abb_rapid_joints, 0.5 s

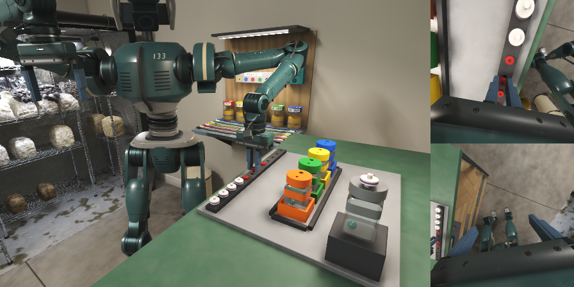R joints 114 37 -88 106 -67 100 -108, 398 -124 316, 0 0 -100, 0 -100 0, 110. L joints 32 100 -60 135 -105 64 8, 257 374 51, 1 0 -100, -55 -84 0, 15. Torso joints 441. Base. Camera 973 294 390, -94 -6 -34, -5 100 -3
T_ROB_R: MoveAbsJ [114.2,36.6,-88.0,105.7,-66.5,100.1,-108.3], vmax, fine, tool0;
T_ROB_R: g_MoveTo 110.0;
T_ROB_L: MoveAbsJ [32.0,99.9,-60.0,135.2,-104.5,64.2,8.1], vmax, fine, tool0;
T_ROB_L: g_MoveTo 15.5;
Set_torso [440.9];
Set_base [0.0,0.0,0.0];

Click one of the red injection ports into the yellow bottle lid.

T_ROB_L: MoveAbsJ [40.4,110.9,-57.3,123.9,-84.6,68.4,-16.2], vmax, fine, tool0;
T_ROB_L: g_MoveTo 8.9;
Set_base [-0.1,0.0,0.0];
